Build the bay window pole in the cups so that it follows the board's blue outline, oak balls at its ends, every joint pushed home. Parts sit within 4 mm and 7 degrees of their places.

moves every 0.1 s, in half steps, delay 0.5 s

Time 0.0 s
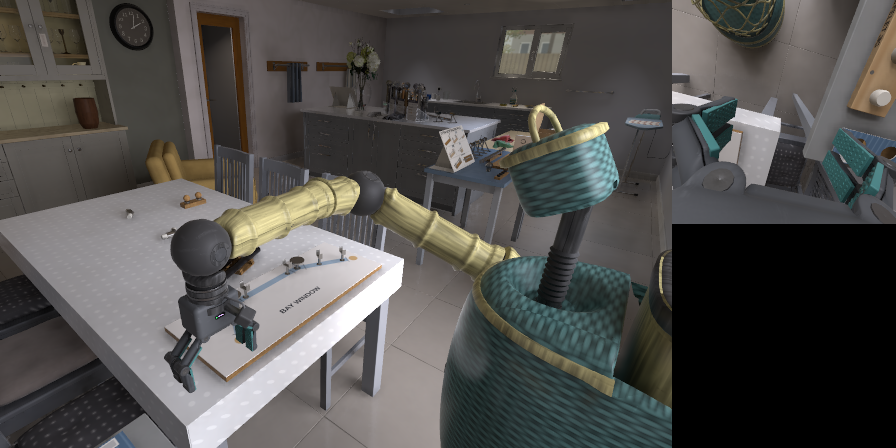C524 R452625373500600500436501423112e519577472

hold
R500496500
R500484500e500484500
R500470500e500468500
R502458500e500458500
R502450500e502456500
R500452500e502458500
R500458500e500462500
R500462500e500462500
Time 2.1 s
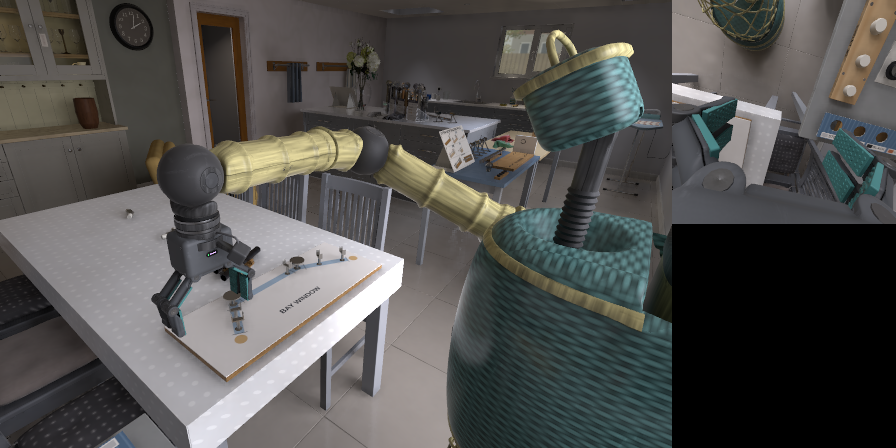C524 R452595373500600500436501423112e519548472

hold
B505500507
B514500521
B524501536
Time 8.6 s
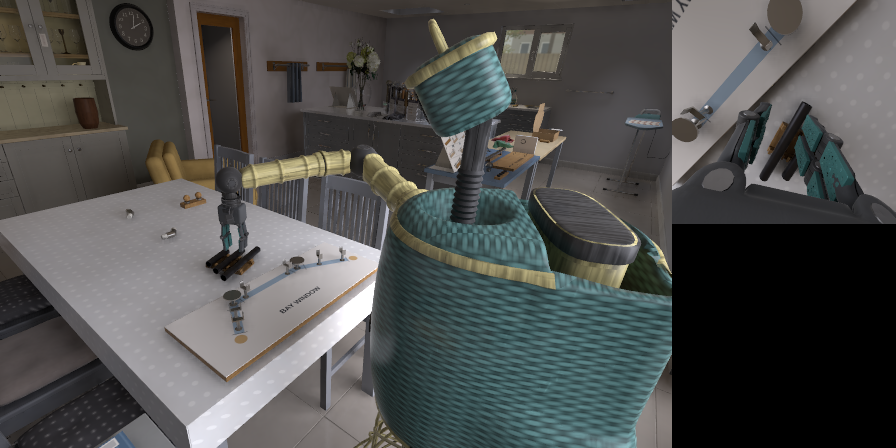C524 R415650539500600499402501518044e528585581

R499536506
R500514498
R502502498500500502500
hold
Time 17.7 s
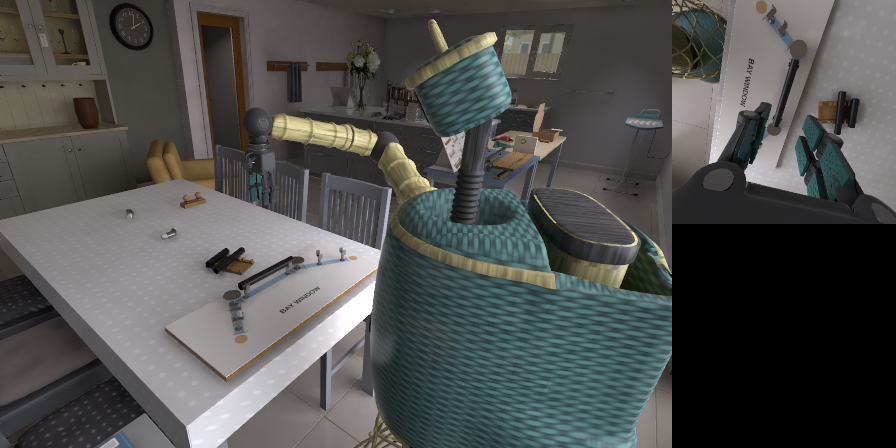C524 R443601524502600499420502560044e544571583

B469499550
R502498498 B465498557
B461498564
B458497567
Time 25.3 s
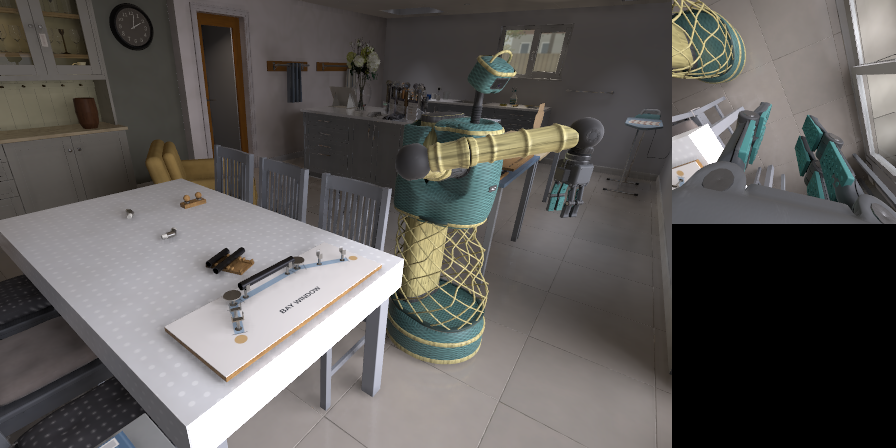C524 R680601522499600502528502404044e563571534

B444498533
R500500500 B446498531
B448498531
B450498529
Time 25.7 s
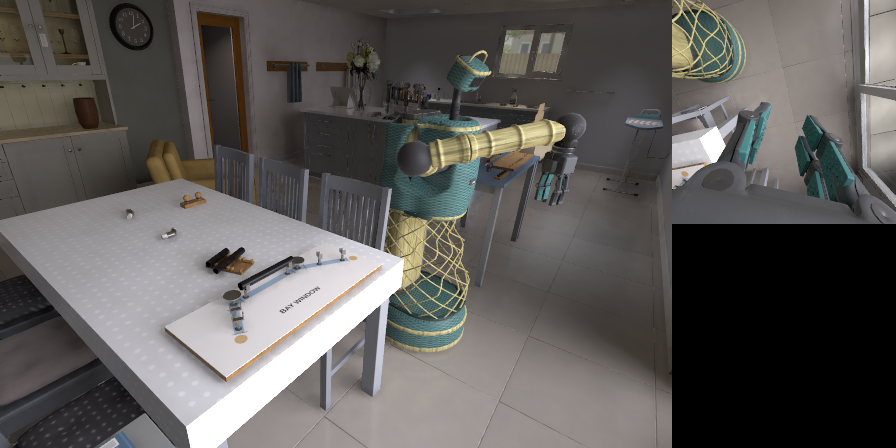C524 R682601548499600502541502409044e566571545

B453499526
B456499524
B459499524
B462499522
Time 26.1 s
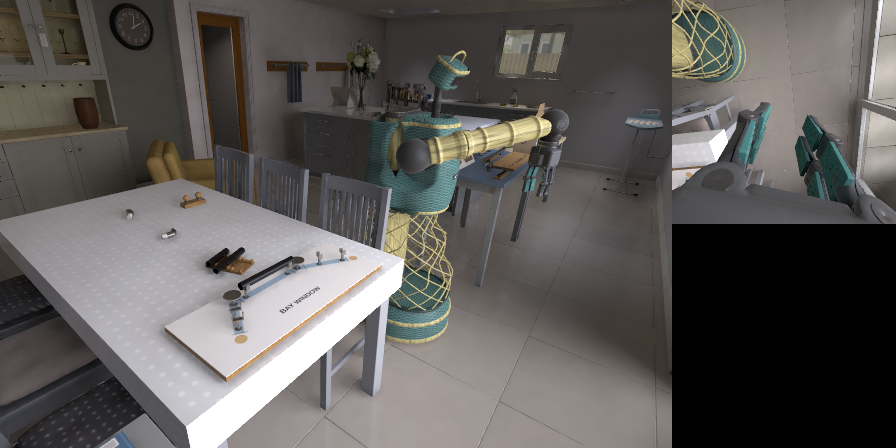C524 R682601570499600501550502414044e566571555

B465499520
B467499518
R500500498 B470500516
B474500513
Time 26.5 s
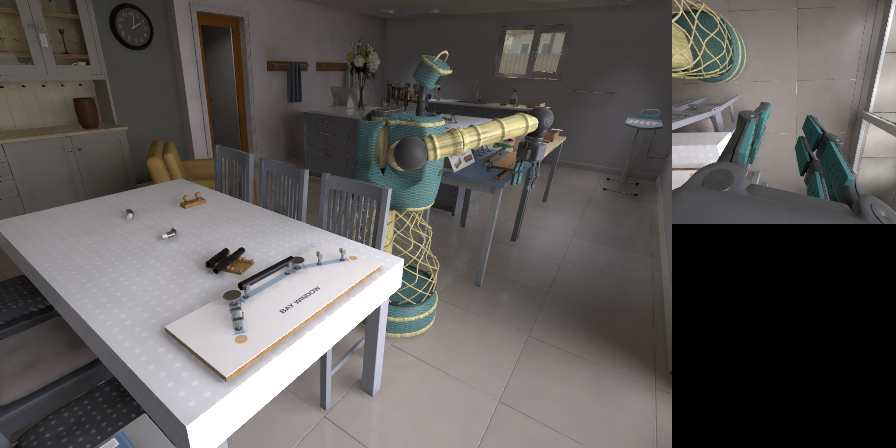C524 R679601590499600501558502419044e565571563

B477500513
B480500512
B484500510
B487500508
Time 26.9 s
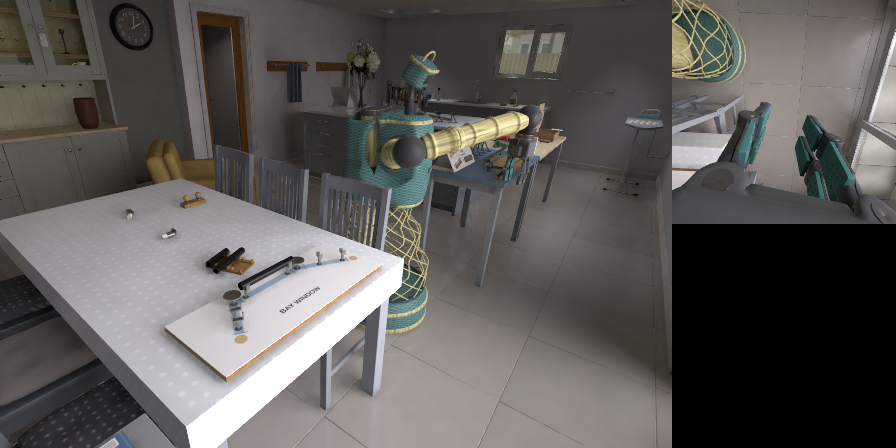C524 R676601602499600501563502422044e564571568

B490500507
R500500502 B494500505
hold
hold
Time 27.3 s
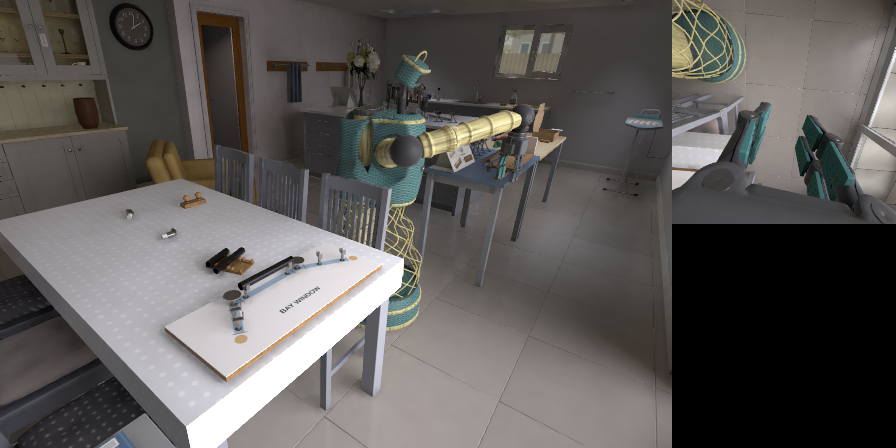C524 R673601609499600501565502424044e563571572

B500500500
B497500498
B490500493
B481500486
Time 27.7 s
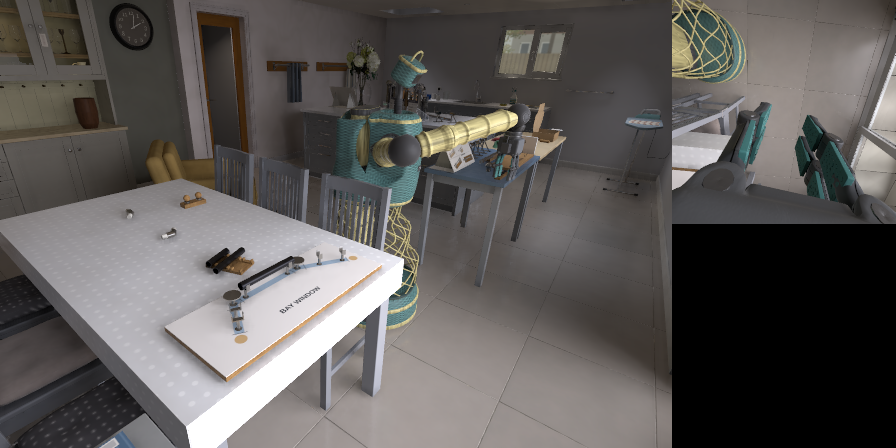C524 R672601611499600501566502425044e562571573

B472501478
R494496501 B464501471
B456502467
B449502462
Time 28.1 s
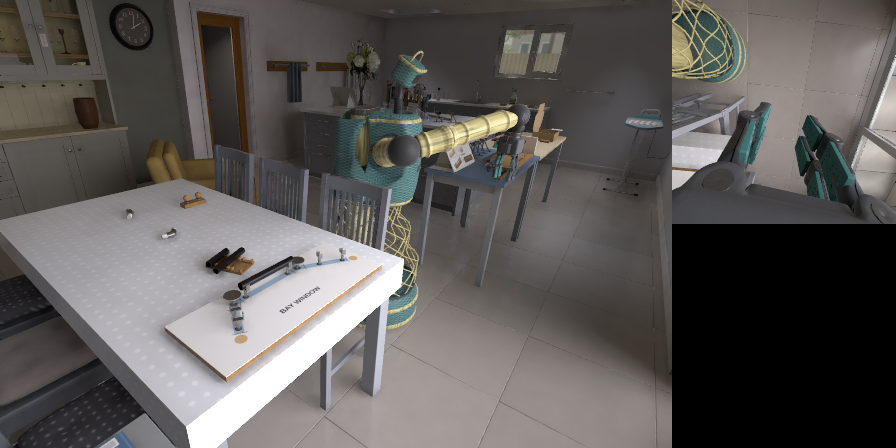C524 R670601611498600501566502425044e559571574

B443502459
B438503456
B435503453
R496498503 B433503453
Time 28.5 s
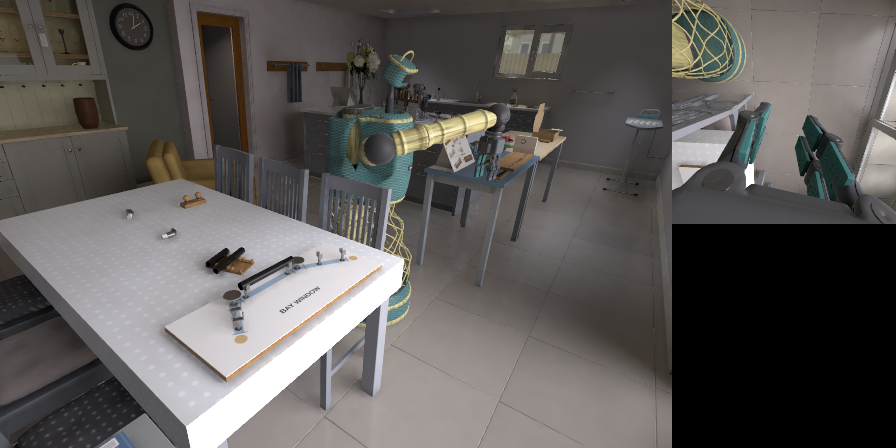C524 R644601610498600502560502420044e531571582

B431503452
B431504451
B433503452
B435503456
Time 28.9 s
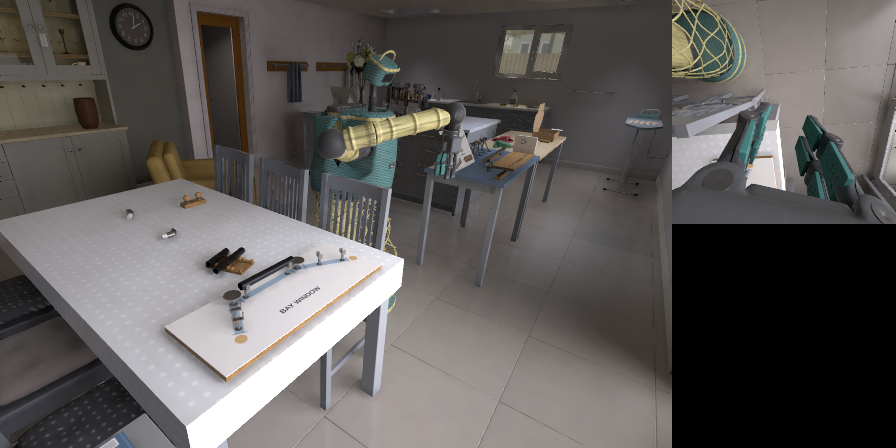C524 R600601614499600502548502412044e484571601

B439503458
B445503462
B451502467
B458502472
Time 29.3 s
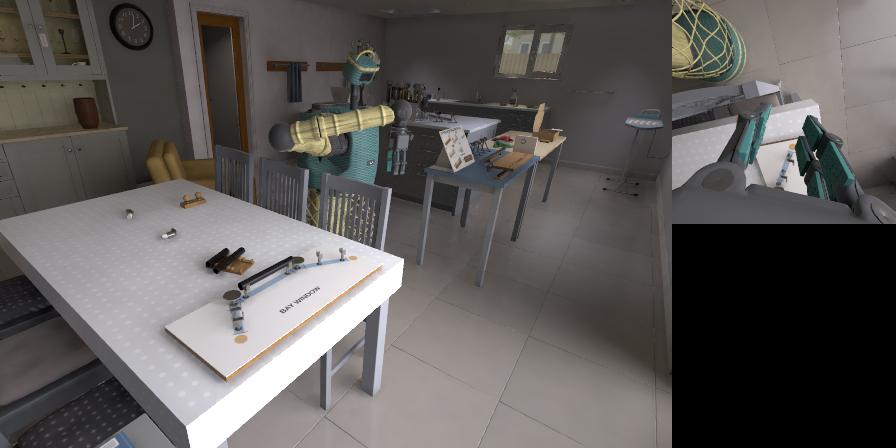C524 R551601626499600502535502406044e435571630

R506500499 B465501477
B474501483
R506500501 B483501489
B492501494
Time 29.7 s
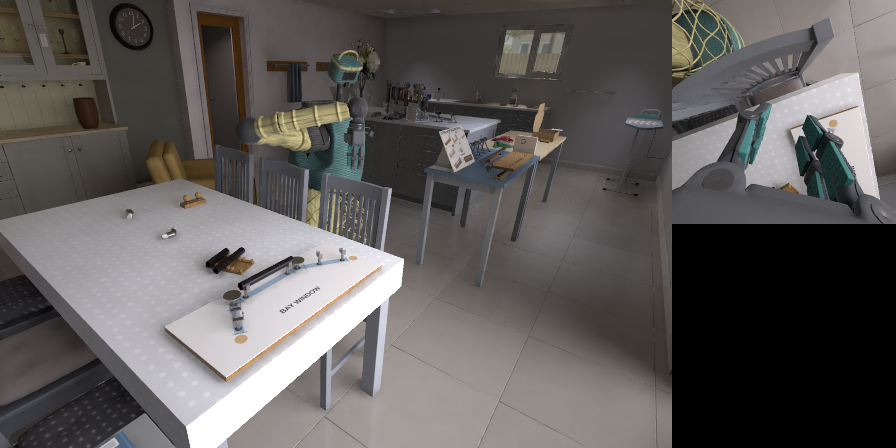C524 R514601641500600502523502403044e399571659

B499501495
B502501488
B502501478
B503501469
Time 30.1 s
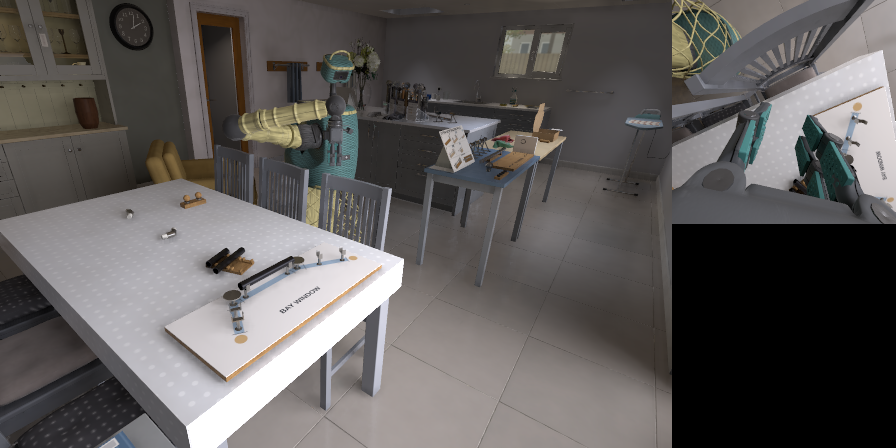C524 R497600650500600502518502402044e384571675

R496498503 B504501461
B504500452
R498500500 B505500445
B505500439
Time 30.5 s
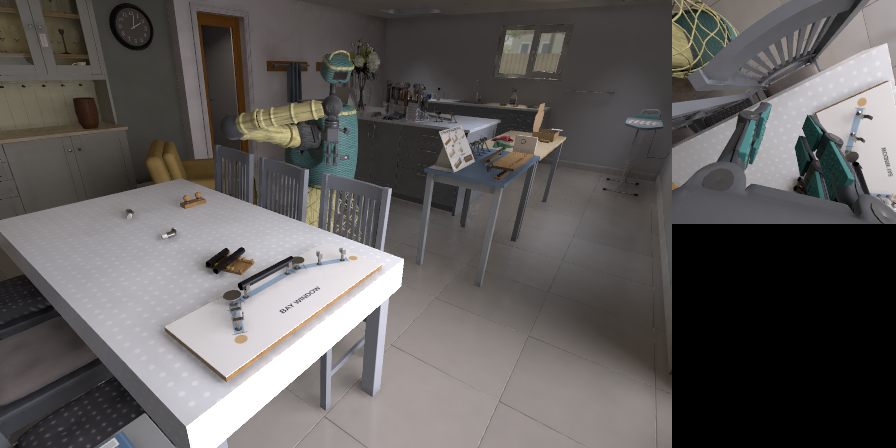C524 R492601649499600502514502401044e379571678

B506500433
B506500428
B506500424
R498498502 B507500421
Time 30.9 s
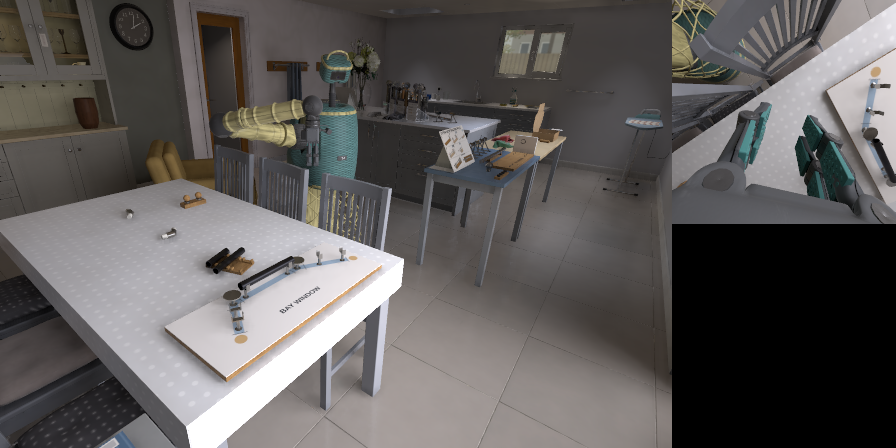C524 R467601649500600502500502400044e359571693

B507500419
B507500418
B507500419
B507500420
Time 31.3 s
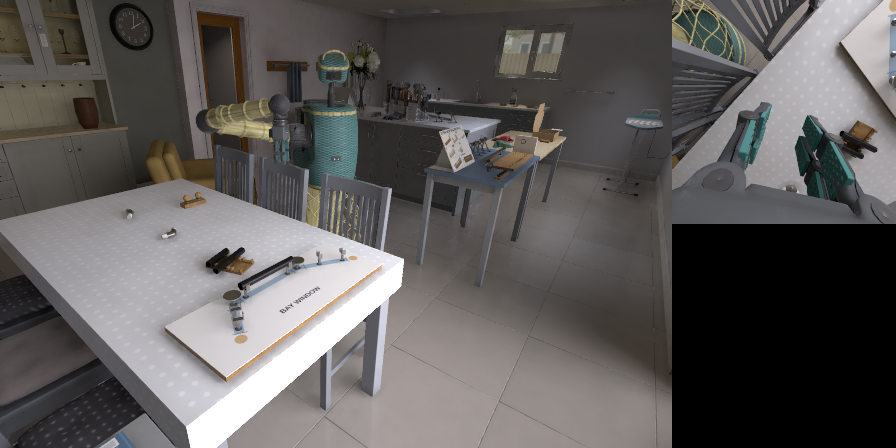C524 R430601655500600502479502402044e335571721

B507500422
B506500426
B506500431
B506500438
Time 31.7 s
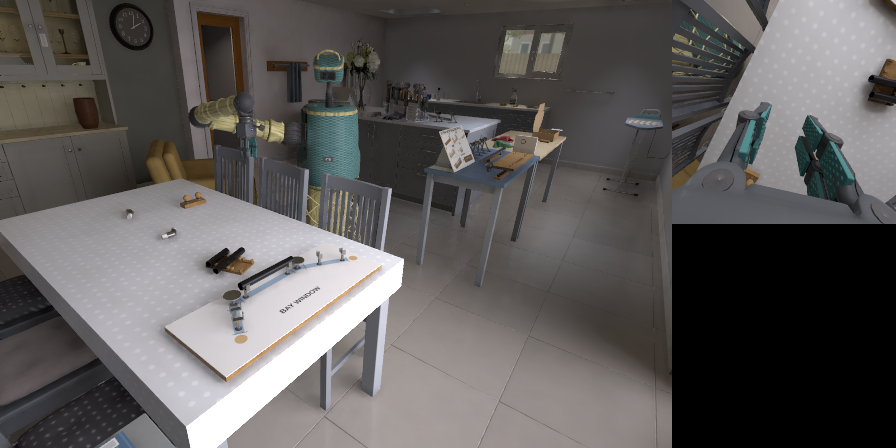C524 R386601673501600502453502412044e314571759

R504500497 B505500444
B504501452
B503501460
R504498497 B503501469
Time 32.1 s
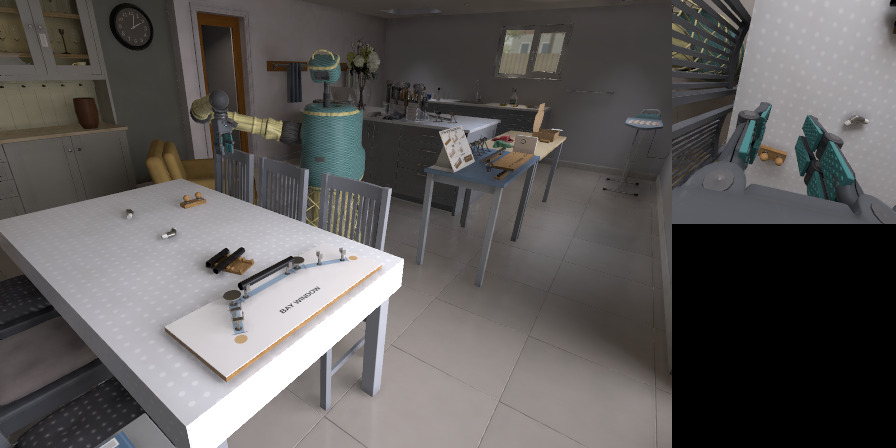C524 R356601697501600501435502424044e304571796

B503501478
B502501487
R504500497
hold
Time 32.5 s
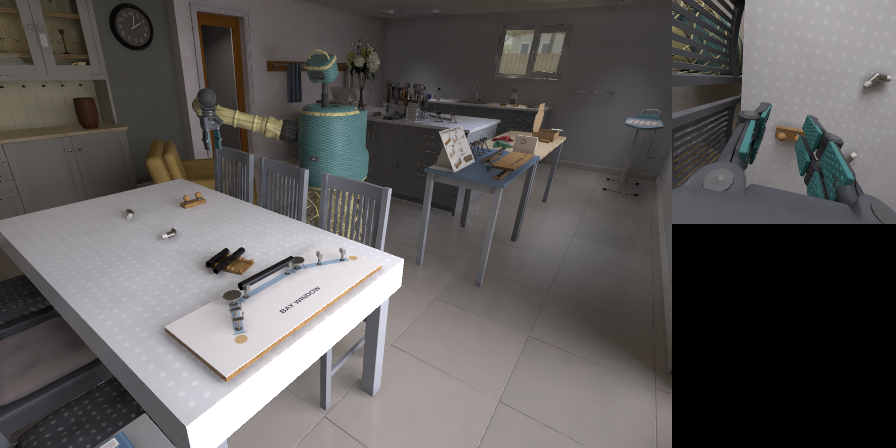C524 R342601713501600501426502433044e302571822

hold
hold
hold
R484508493500516500514 B500500500
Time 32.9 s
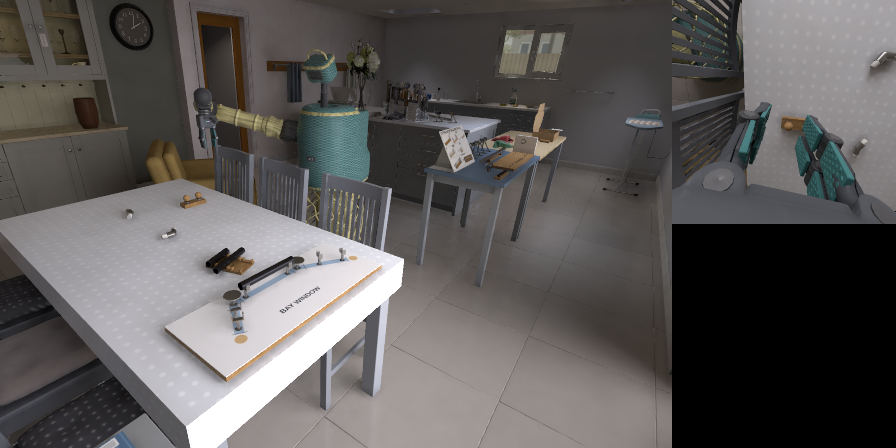C524 R337601718501600501423502436044e302571830

R467518486500534500500
R449530482500548500500
R438536476498558502500
R436536474498562502500
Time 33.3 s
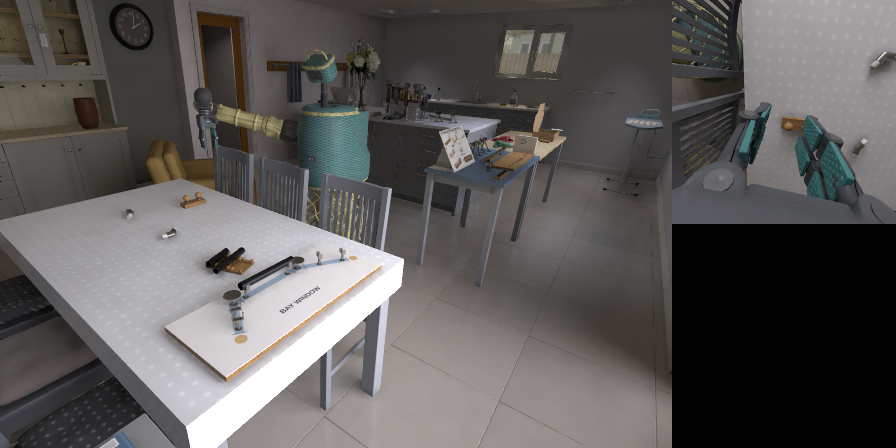C524 R337601718501600501423502436044e302571829

R434536474498564502500
R434536474498564502500
R434536474500564502500e498512488
R436536474498564502500e497514484
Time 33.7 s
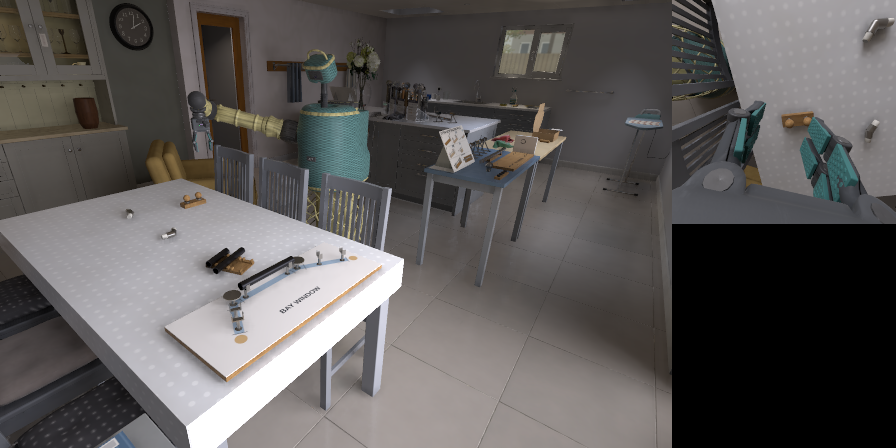C524 R327607714501600501406502466058e302572829

R434536474498564502500
R434536474498564500500
R436536474500564500500
R436536474500564502500
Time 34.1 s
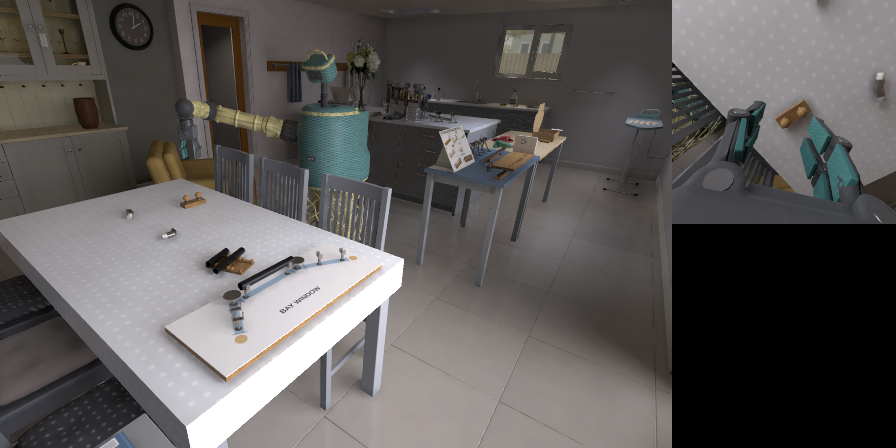C524 R312615709501600501401501514058e302574827

R434536474498564502500
R434536474498564502500
R434536474498564502500
R435536472500562502500e501512465
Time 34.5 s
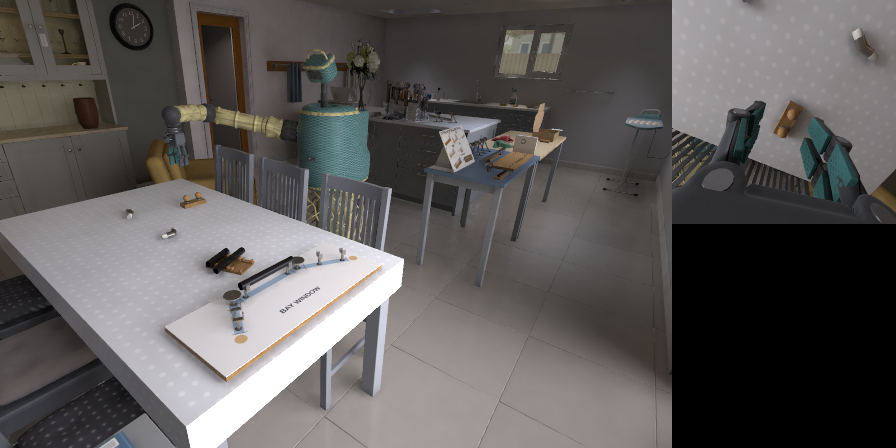C524 R295624703501600501423501563058e301576823

R435536472500562502500
R436536474498564502500
R434534474498564502500
R434534474498564500500
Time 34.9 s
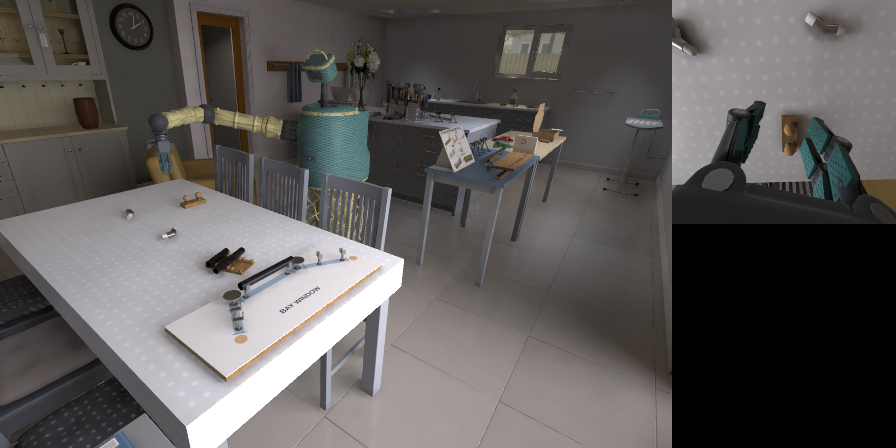C524 R282632698501600500456500590058e302576817

R436538474498564500500
R435536472498564502500
R436536474500564502500
R438536474500564502500
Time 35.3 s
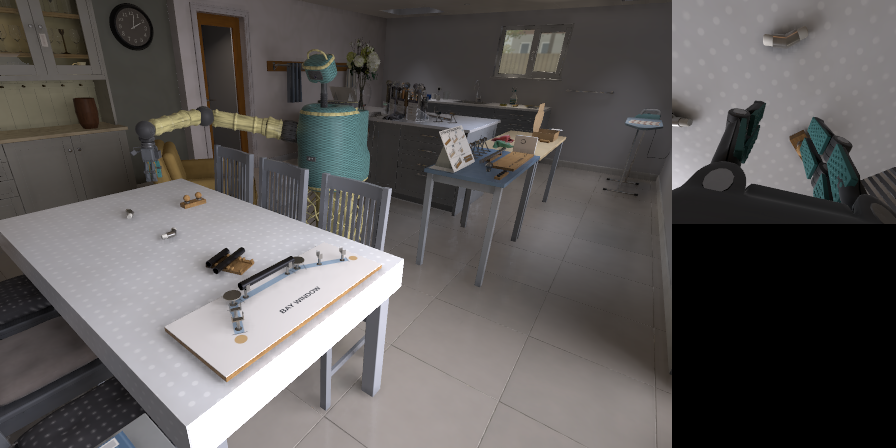C524 R267640693500600500503500600058e302579808

R442542475500562502500
R449550478498560502500
R456556482498552502500
R469566486500532502500
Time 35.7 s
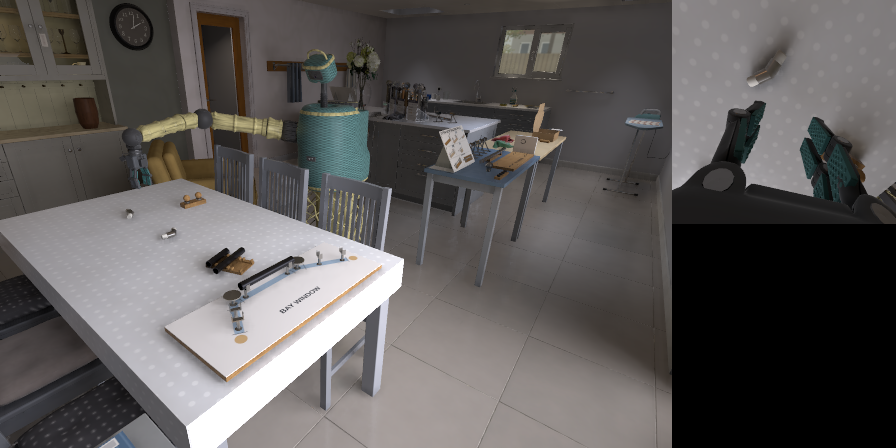C524 R252648688501600500549499587058e304582796

R480572490
R491558494
R498536498
R502514500
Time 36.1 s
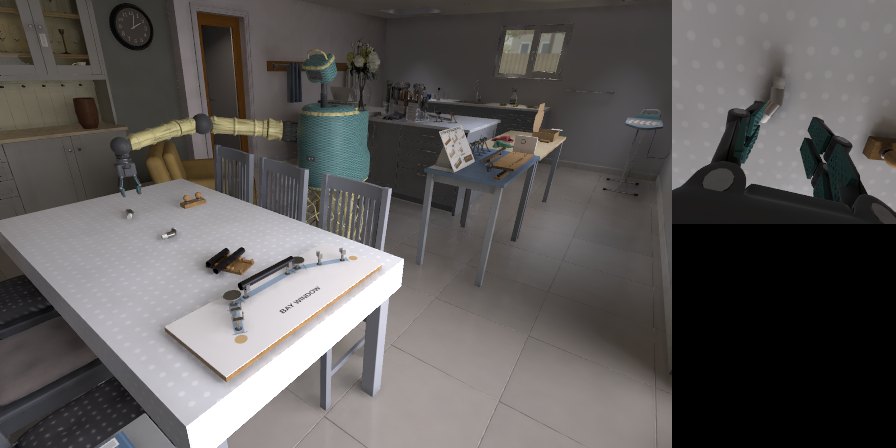C524 R240659684501600500582499557058e307588783

hold
hold
hold
hold
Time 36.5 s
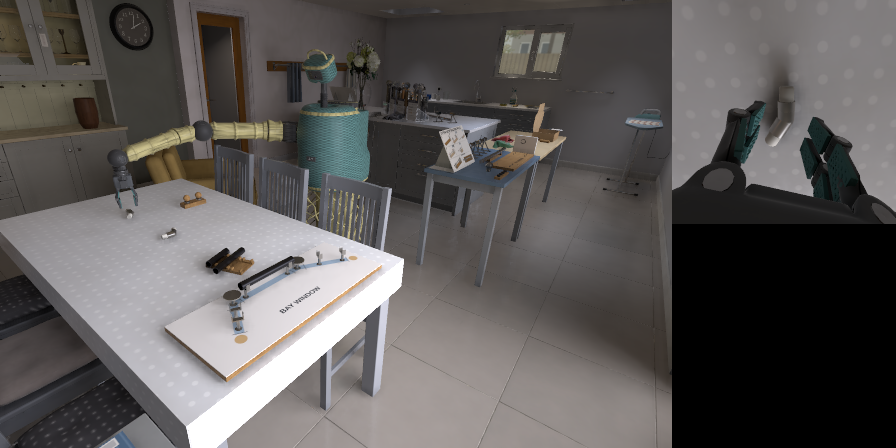C524 R237672682500600501585499553058e308595777

hold
hold
R502496502
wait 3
R503514495
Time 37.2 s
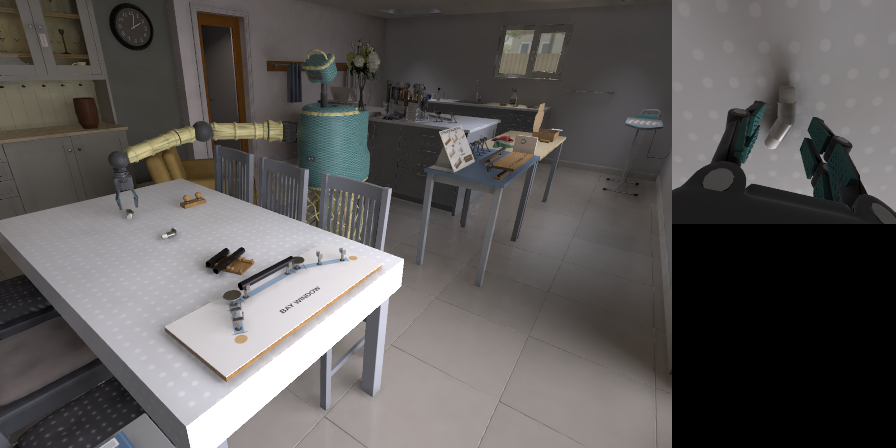C524 R237672682500600500585500553058e308595777

R505530493498500500500
R505540493
R504536497
R502528500
R502518500
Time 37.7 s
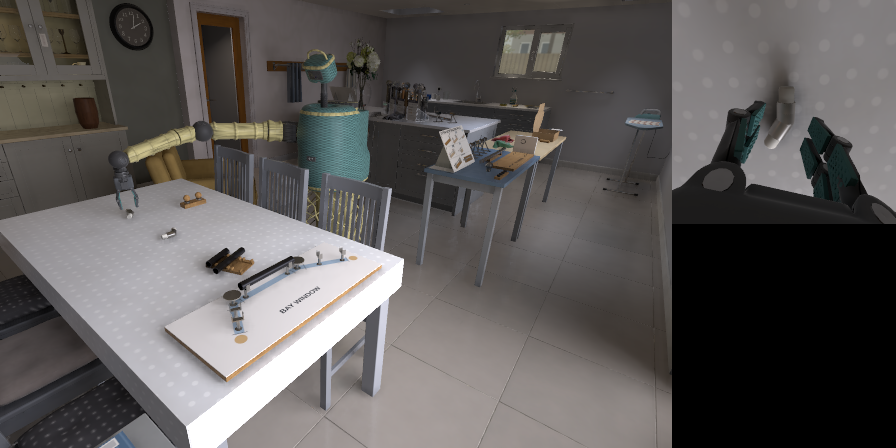C524 R237673682500600500585500553058e308595777

R502508500
hold
hold
R500498500500500500460
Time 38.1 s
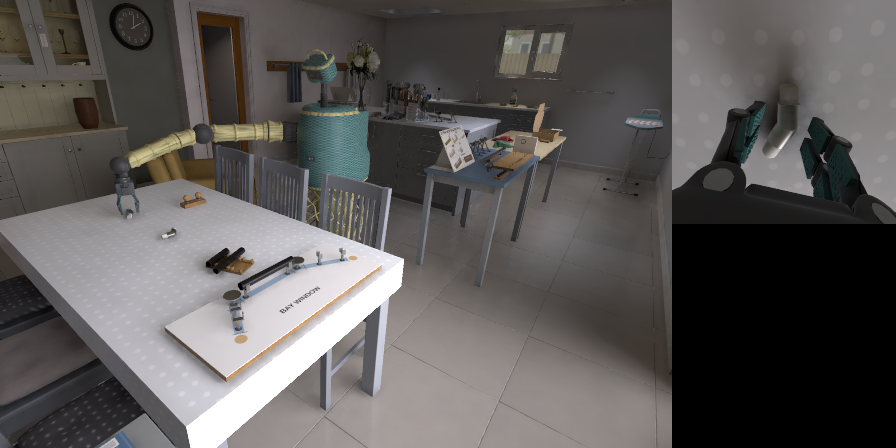C524 R238681681500600500585500553058e309599776

R502498500500500500460
R502498500500500500460
R500498500500500500467
hold
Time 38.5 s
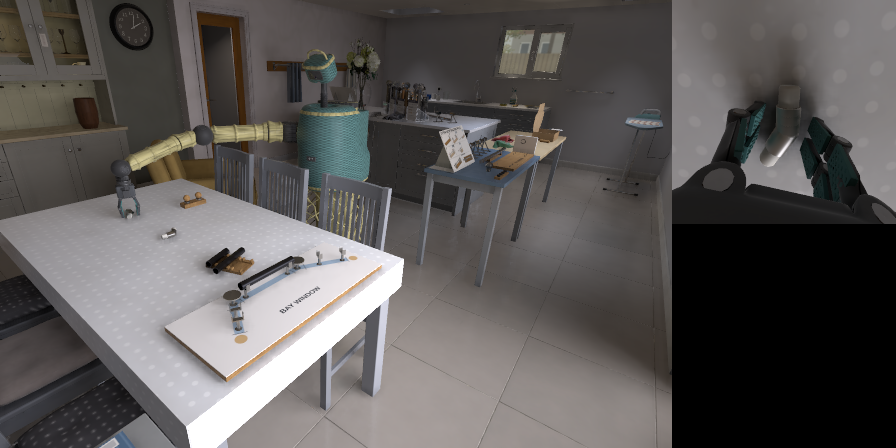C524 R238683681500600500585500553058e309600776

R502498500
hold
hold
hold
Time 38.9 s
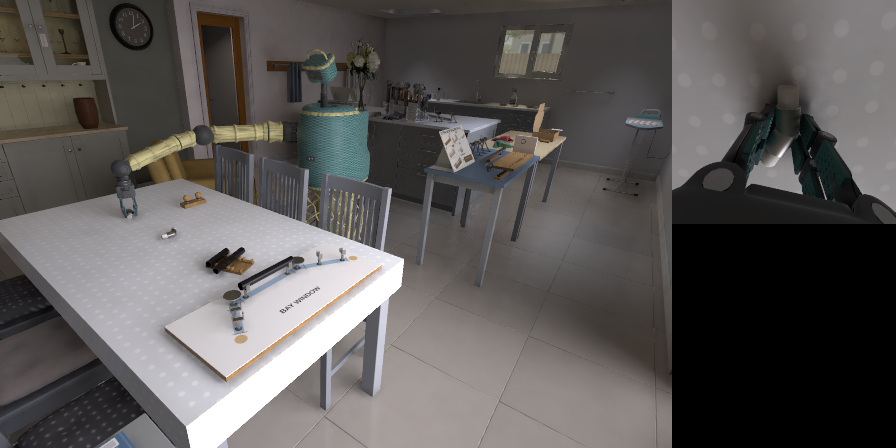C524 R238683681500600500585500553033e309600776

hold
R502478500
R502458500
R502434500
R502422502
R502416500e498468511
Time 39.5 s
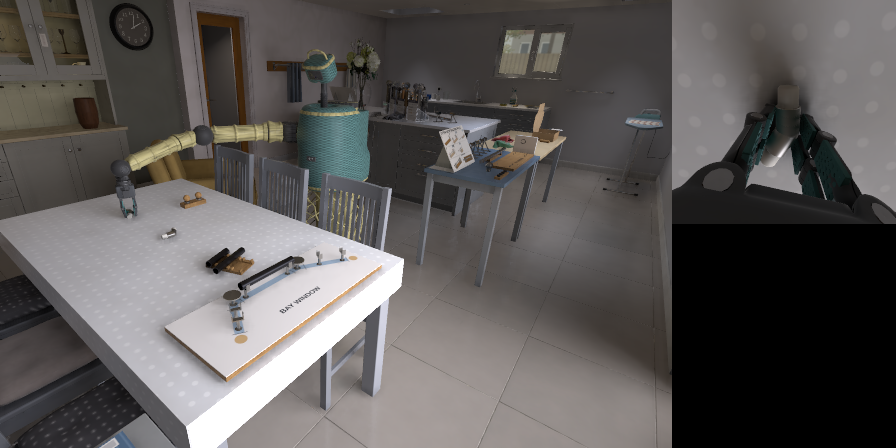C524 R238683681500600500585500553033e309600776

R502422502
R500434500
R500448500
R502470500
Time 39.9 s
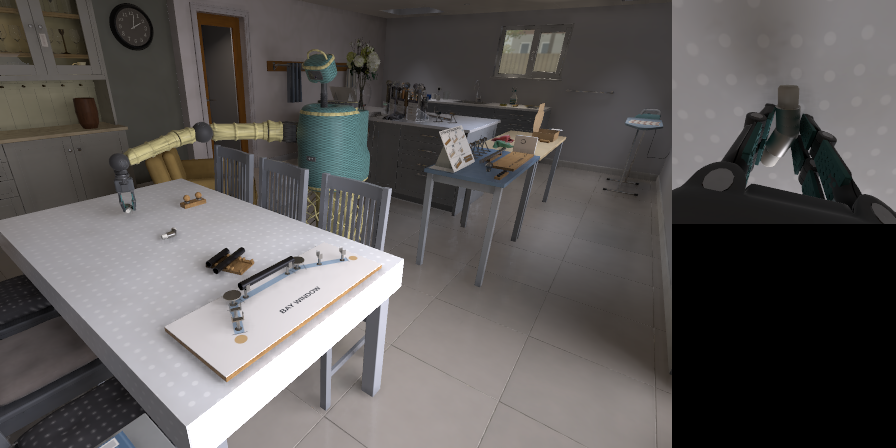C524 R238671681500600499585500553033e308594778

hold
hold
R502498500
hold
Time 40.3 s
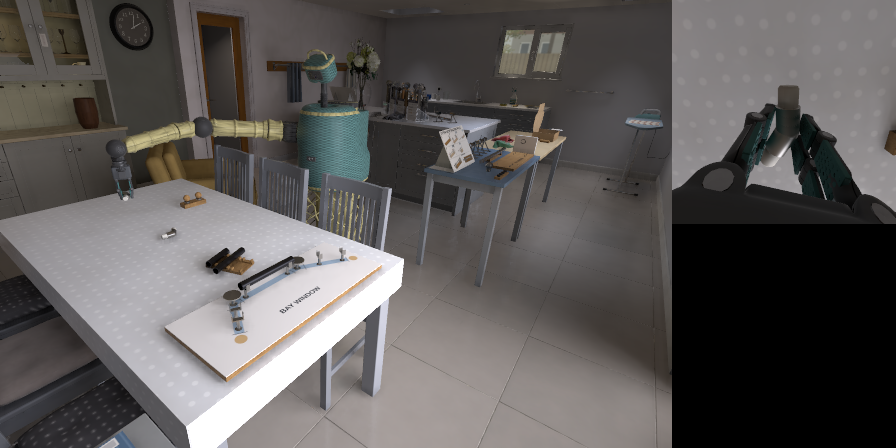C524 R238656681500600499585500553033e308588779

B500500503
B500500513
B500500527
R505498493 B500500540
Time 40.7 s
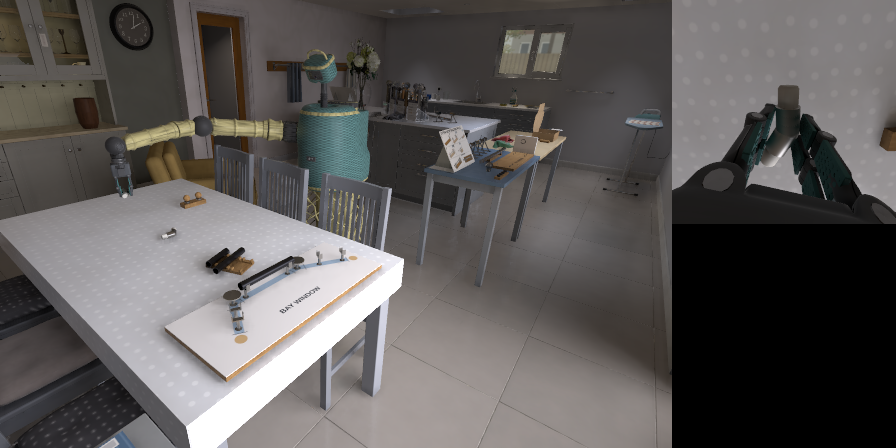C524 R238655681500600500585500553033e308588779

R507496493 B500500552
B500500561
R507494496 B500500568
R508496498 B500500572
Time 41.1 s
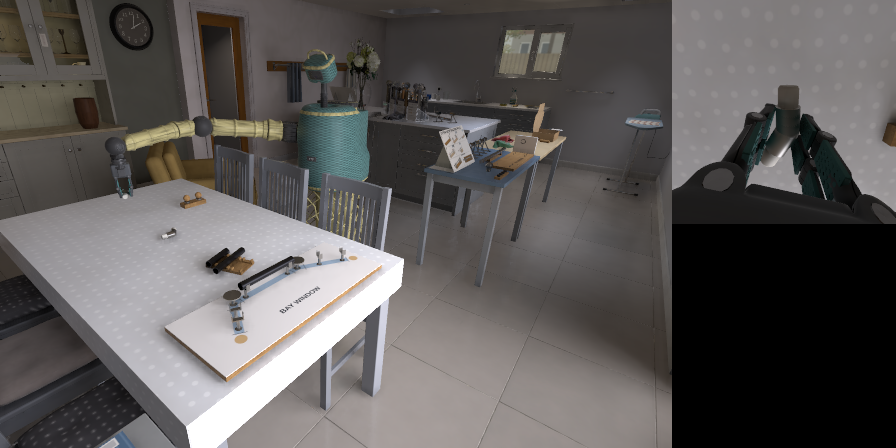C524 R243655672501600499582500557033e310588772

R506498499 B500500574
B500500572
B499500567
B499500559
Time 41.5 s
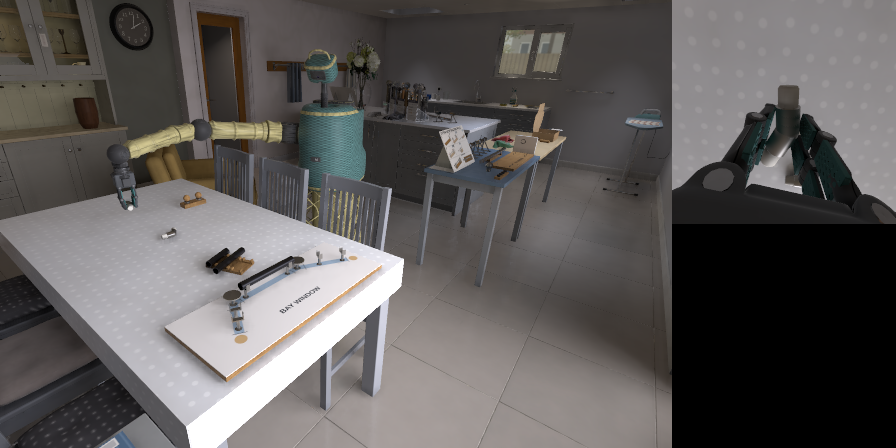C524 R274655630501600500571500571033e321587740

B500500549
R500496502 B501500537
R499496504 B500500524
hold
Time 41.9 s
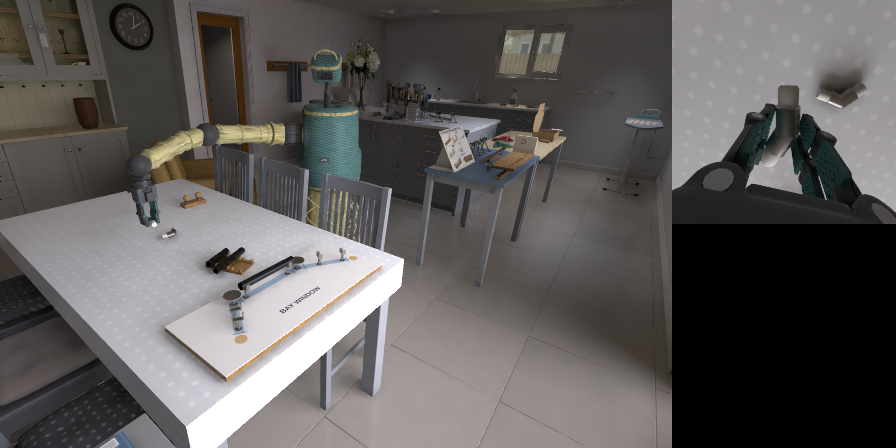C524 R320655588500600500554500584033e342588706

R493496505
hold
hold
hold
